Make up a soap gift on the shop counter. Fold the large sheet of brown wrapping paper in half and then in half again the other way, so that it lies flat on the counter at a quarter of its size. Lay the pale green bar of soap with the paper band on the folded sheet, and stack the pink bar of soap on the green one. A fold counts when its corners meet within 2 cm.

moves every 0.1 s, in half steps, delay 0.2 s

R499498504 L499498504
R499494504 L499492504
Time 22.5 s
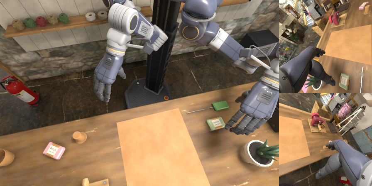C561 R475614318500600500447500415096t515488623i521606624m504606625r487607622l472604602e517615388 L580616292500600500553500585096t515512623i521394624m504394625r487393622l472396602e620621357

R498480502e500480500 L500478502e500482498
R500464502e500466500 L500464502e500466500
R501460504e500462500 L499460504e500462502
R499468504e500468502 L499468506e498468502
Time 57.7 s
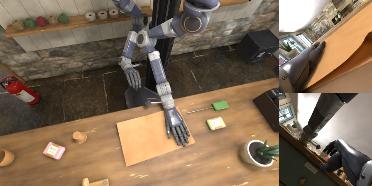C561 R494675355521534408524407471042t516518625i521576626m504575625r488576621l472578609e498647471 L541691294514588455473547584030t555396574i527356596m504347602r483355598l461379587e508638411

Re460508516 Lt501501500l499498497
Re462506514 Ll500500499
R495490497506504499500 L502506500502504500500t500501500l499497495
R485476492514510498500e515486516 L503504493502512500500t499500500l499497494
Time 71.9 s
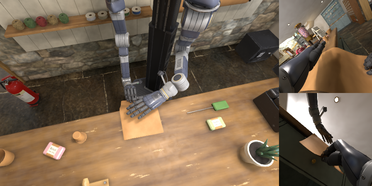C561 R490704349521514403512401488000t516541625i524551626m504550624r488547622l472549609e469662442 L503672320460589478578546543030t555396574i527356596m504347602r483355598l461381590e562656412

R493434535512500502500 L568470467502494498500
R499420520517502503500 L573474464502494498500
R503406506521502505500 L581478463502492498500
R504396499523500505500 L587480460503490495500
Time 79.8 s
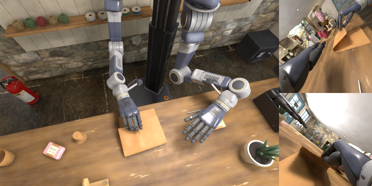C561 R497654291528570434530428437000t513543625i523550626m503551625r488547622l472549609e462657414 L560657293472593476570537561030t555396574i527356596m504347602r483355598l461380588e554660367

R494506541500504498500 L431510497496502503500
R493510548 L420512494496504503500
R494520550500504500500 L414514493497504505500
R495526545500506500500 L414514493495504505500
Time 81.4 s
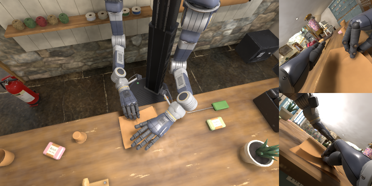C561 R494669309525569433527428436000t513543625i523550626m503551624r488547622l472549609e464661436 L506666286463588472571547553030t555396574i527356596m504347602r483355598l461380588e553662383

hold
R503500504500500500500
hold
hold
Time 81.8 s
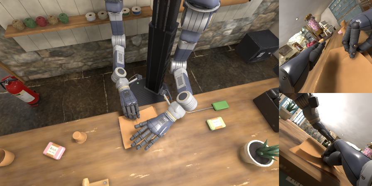C561 R494668309525569432527428436000t513543625i523550626m503551625r488547622l472549609e464661436 L506666286463588472571547553030t555396574i527356596m504347602r483355598l461380588e553662383

R503500504 L503510504
R505502505500502500500 L505524503
R507502507500504500500 L507536505500498502500
R507500507 L507544505
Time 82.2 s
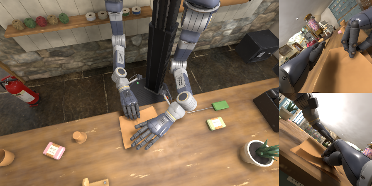C561 R494669309525569432527428436000t513543625i523550626m503551624r488547622l472549609e464661436 L506668286463588472571547553030t555396574i527356596m504347602r483355598l461380588e554662384

L507546505
L507546505500498500500
L505542503
L501534504
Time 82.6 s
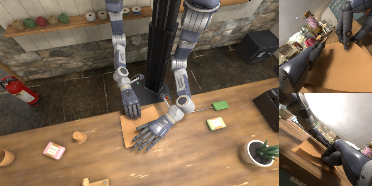C561 R496669310524569432526428436000t513543625i523550626m503551625r488547622l472549609e465661437 L508678287462588472570547554030t555396574i527356596m504347602r483355598l461380588e555661387

L501530504
L498526502
L500522502
L498520502
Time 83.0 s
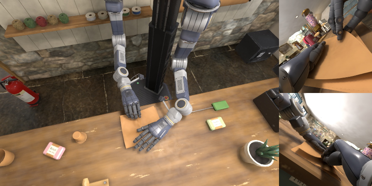C561 R495669310524569432526428436000t513543625i523550626m503551625r488547622l472549609e465661437 L508686287462588471570547554030t555396574i526356596m504347602r483355598l461380588e556661389

L500516502
L500510502i501501501
L500510502
L498510502
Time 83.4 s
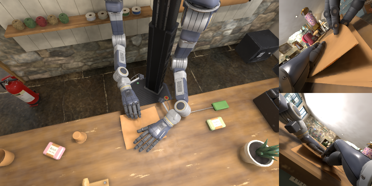C561 R495669310524569432526428436000t513543625i523550626m503551625r488547622l472549609e465661437 L508690287462588471569548554030t555396574i526356596m504347602r483355598l461380588e556661390

Li501501502
R500500500
Li502502503
hold
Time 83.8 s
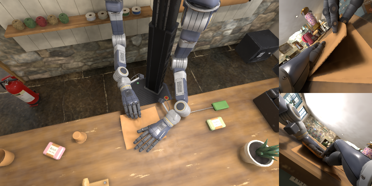C561 R496669310524569432526428436000t513543625i523550626m503551625r488547622l472549609e465661437 L508691287462588471569548554030t555396574i526355596m504347602r483355598l461379588e556661390

hold
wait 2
Li501502501
Rt505524490i497486494m501496498r500502500l500502500
Rt503507496i498500499m501506500r500507500l498509501 Li500501500
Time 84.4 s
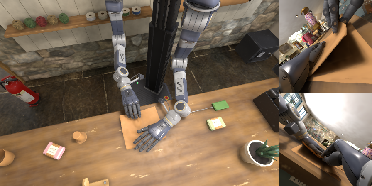C561 R495669310524569432526428436000t513543625i523550626m503551625r488547622l472549609e464661437 L508691287462588471569548554029t555396574i527356597m504347602r483355598l461379588e556661389

Rt502484500i498517501m501514500r499526502l498521501
Rt502474501i499525501m500518501r499525500l501526500
Rt502474500i499522499m500514500r500518500l502519499 Lt500501501
Rt500487500m500512501r501508498l502508499
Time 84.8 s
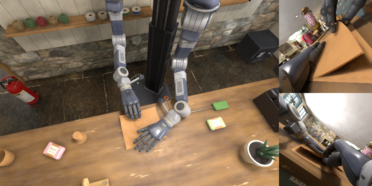C561 R495669310524569432526428436008t514537624i522559626m504560624r487563623l470563611e464661437 L508691287462588471569548554029t555396574i527357596m504347602r483355598l461379588e556661389

Rt500494499i499503499l501503499
Rt500495500 Lt501500500i499501502
Rt500494500m500501500
Lt501500500
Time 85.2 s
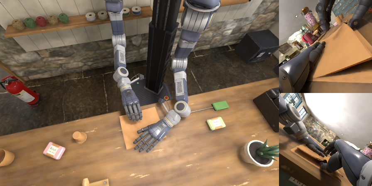C561 R495669310524569432526428436039t515522624i521576625m504575626r488576621l473577609e464661437 L508691287462588472569548554030t555396575i528357596m504347602r483355598l461379588e556661389

Rt500493501
R500500502500502500500 Lt501500500
R498500512t500493501
R495500535t500493501
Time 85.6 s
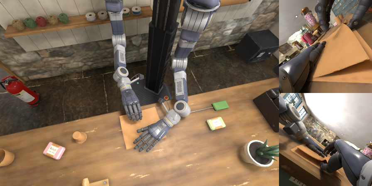C561 R495669310524569432525428436040t515521624i521575625m504575625r488576621l473578609e464661437 L508691287462588471569548554030t557397574i526356597m504347602r483355598l461379588e556661390

R487496557t500492501
R475490571504504499500 Lt498500501
R463478575506510499500t500493501
R458460567508514501500t500497500 Lt498499501
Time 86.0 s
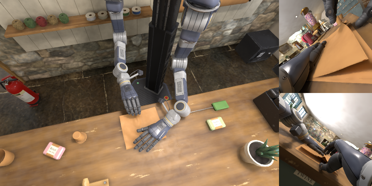C561 R493668319523569432525428435043t515517624i521575625m504575625r488576621l473578609e466661444 L508691287462588471569548554031t559397574i526356597m504347602r483355598l461379588e556661390

R450448556512518500500t500503500 L500494502t497499500
R442448543514520500500t500505499 L498474502500498498500
R434450531516522501500t500505500 L491452505502490498500t498500500
R426452520518522501500t500503500 L478438514504480497500t500499500
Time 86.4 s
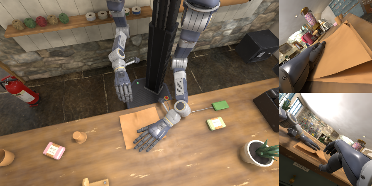C561 R481658333514575436515434426045t515515625i521575625m504575625r488576621l473578609e471659459 L508689287463588471569547554029t555396575i527357598m504347602r483355598l461379588e556661390

R420456506518520501500 L469444521505472495500i500499499
R420460492518518501500 L459466525505468493500t501500500
R420464482518518501500 L455488525505464495500
R421470472516516501500 L455506525505464495500
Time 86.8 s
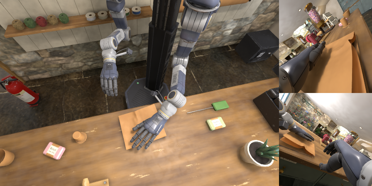C561 R465650335505583444505444417042t515518625i521575625m504575625r488576621l473578609e471660454 L503679290471590469561543567029t555396574i527357597m504347602r483355598l461379588e558661393

R428476469514514502500 L465524520503468495500
R443480472510512500500 L478546514502478498500l500501501
R458484478506508501500 L489550508502486498500l499498497
R471488484504506501500 L497538505
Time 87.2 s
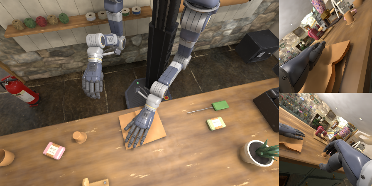C561 R447644328498589455494455411042t515518625i521575625m504575625r488576621l473578609e461661431 L494684295483592466543538582030t555396574i527356597m504347602r483355598l461380589e562661394

R482494491 L500522502
R491498497502502500500 L502514502
L502510502l500497496
Ll500497495
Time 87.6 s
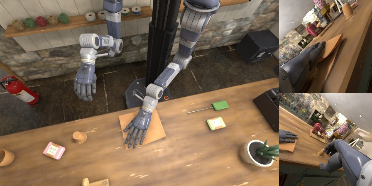C561 R442642326496590458491457410042t515518625i521575625m504575625r488576621l473578609e458660426 L493689295484592465541538583030t555396574i527356597m504345600r482355597l460379588e562660395

L504496501m500502503l500500498
L505474503502498500500i500501501l500499498
L515452508502492500500m500503503l500499497
L533436515502484500500m500501501l499497495
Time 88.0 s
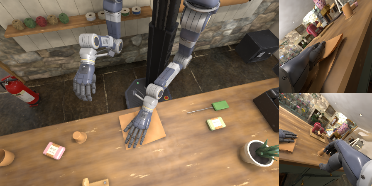C561 R442643326496591458491458410042t515518625i521575625m504575625r488576621l473578609e458660426 L494688295484592465541538583030t555396574i527356597m504346601r483355597l461379588e562660395

L555442526500474500500m500500499l499498497
L574464535500468500500m500499499
L583490538500466500500m500499499l500501501
L580516534500464500500l500498497e520478562
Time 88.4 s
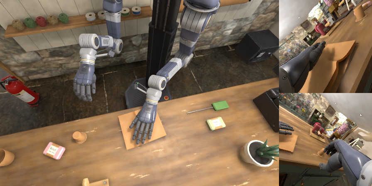C561 R442642326496591458491458410042t515518625i521575625m504575625r488576621l473578609e458660426 L505676301490593463525538589029t555396574i527357597m504347602r483355598l460379588e566659401

L565538528500470500500
L539554518500482500500
L520556509500490498500
L509542505
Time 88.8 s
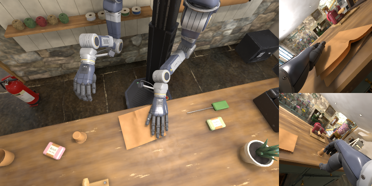C561 R442642326496591458491458410042t515518625i521575625m504575625r488576621l473578609e458660426 L519682306497592462506538592029t555396574i527357597m504346602r483355598l461380589e569655411

L502524502
L500512502
L500506502
Lm500501501
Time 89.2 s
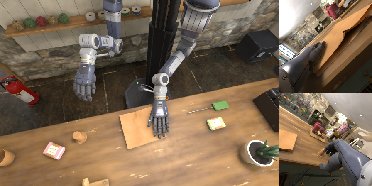C561 R442642326496591458491458410042t515518625i521575625m504575625r488576621l473578609e458660426 L520689307499592461504539592030t555396574i527356597m504346601r483355597l461380588e569654414

Lm500502502
Li500501501
hold
Lm500502503
hold
R509502493502498502500t500493500i500507500m500507500r500507500l500505500 Lm500503503
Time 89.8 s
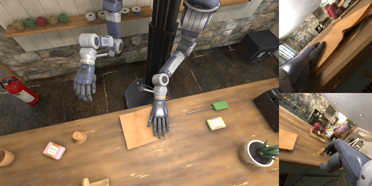C561 R442643326496591458491458410042t515518625i521575625m504575625r488576621l473578609e458660426 L520690307499592461504539592030t555396574i527356596m504346600r483355597l461379588e569654414

R525508478506492501500t500484500i500516500m500516500r500515500l500512500
R540514459512486502500t500477500i500521500m500523500r500519501l500518497
R556520445519482503500t500479499i500520500m500523500r500520500l500517494 Li500501502m501503503r499501501
R563524439519482503500t500485498l500514494 Lm501503504
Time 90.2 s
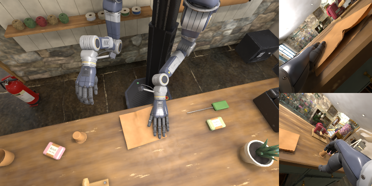C561 R447645321498593463497463407073t515503625i521591626m504591626r488590622l472591609e456658421 L520690307499592461504539592030t555396574i527356596m504346601r483355597l461379588e569654414

R565528439518480501500i500506499m500507499r500508500l500507496 Li500502502
R563530438520480501500i500504499r500505500l499505497
R563530438521480503500i500503499 L500504502i500502501m501503504r500501501
R563530439519480503500m500501500
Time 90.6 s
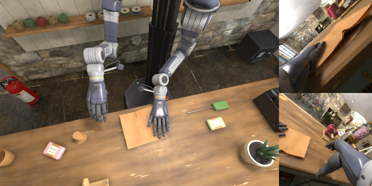C561 R461651307500598478512478403096t515489623i521604625m504606625r488605622l472603603e453652406 L520689307499592461504539592030t555396574i527357597m504346602r482355597l461379588e569654414

R563530439516482501500 Lm500504504
R560534442516484501500
R549544452514484502500
R533552466510488500500
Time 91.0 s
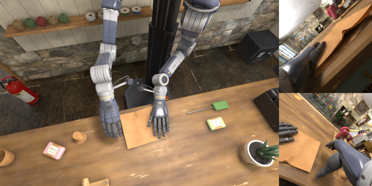C561 R474658296500600491524491403096t515488623i521606624m504607625r488606622l472604602e454645395 L520689307499592460503540592030t555396574i527357597m505346602r482355598l461379588e569654414

R516556485504494499500 L501504504
R504550499500498500500 Lm500504504
R499536504
R498524502
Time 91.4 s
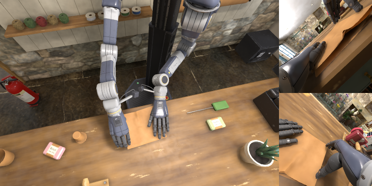C561 R480670290500600499531499405096t515488623i521606624m504607625r488606622l472604602e457640388 L520690306499592460504540592030t555396574i527357597m505346601r482355598l461379588e569654414

R498514502 Li500500502
R500508502
Lm500504505
hold
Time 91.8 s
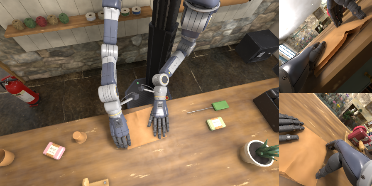C561 R480673290500600498531498405096t515488623i521606624m504606625r488606622l472604602e457641389 L520690307499592461504539592030t555396574i527356597m505346601r482355598l461379588e569654414

Li500501501
hold
Lr501500500
hold
R499508504 L499494504
R499512504 L495472507504502501500m499505505
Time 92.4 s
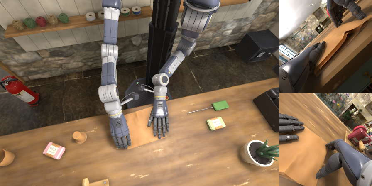C561 R480674290500600498531498405096t515487623i521606624m504606625r488606622l472604602e457641389 L520690307499592460504540592030t555396574i527356597m505346602r483355597l461379588e569654414

R499514504 L483454519504504501500
L462444540502506500500i500500499m500500499r499500500
Rt501502501 L444452559502508500500m500496496
L434472571502510500500
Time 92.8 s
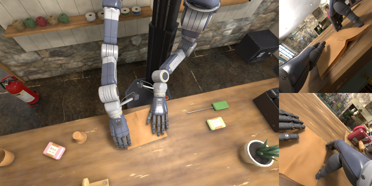C561 R480674290500600498531498405096t515487623i521606624m504606625r488606622l472604602e457641389 L517683310498593462505538592027t555396574i527357598m504351607r483355597l461379588e570654414

L431492576502510500500
L429510576502510502500
Rt501502501 L439528566502510502500
L457546547502508500500
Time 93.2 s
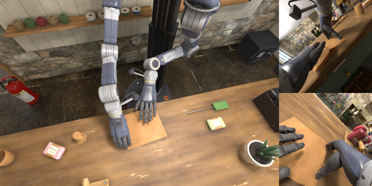C561 R480674290500600498531498405096t515487623i521606624m504606625r488606622l472604602e457641389 L503678325495593463512537592029t555396574i527357597m504347602r482355597l461379588e573654412

Rm500501501 L476550526
R499514504 L490538512502502502500
Rt501503501 L499524504
Rm500501500 L502514502
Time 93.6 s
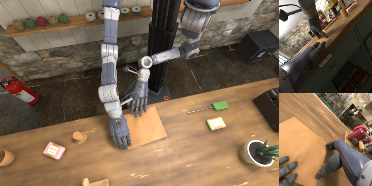C561 R480674290500600498531498405096t515487623i521606624m504606625r488606622l472604602e457641389 L494687334494593464516536592029t555396574i527357597m504347602r482355597l461379588e574655409

R499504504 L502508500l500501501
R499478504 Li500500501m501502502l499498497
R494446501 L502494500l499498496
R484416499t500499500 L502470502m501503503l499497496
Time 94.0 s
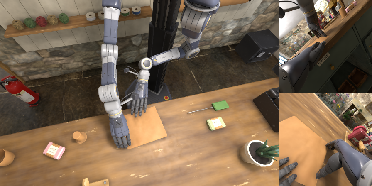C561 R480673290500600499531499405096t515489623i521606624m504607626r488606622l472604602e457641389 L494689334493593464516537592030t555396574i527356596m504345600r482354596l461379588e574654410

R475414498m500499500 L504442501l500500499
R467432495 L512422502m500500501l500501500
R469456497 L521420505m500499499
R484480499 L530438508l499497496
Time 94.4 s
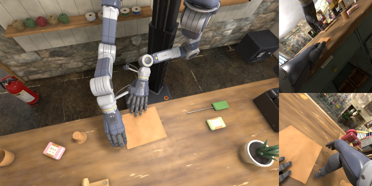C561 R476657289500600498531498405096t516488623i521606624m504607626r488606622l472604602e455637385 L495680334493593465516536592029t555396574i527356597m505348603r482355597l461380589e574655410

L528460508
L515482504l499496495
L504496501
hold
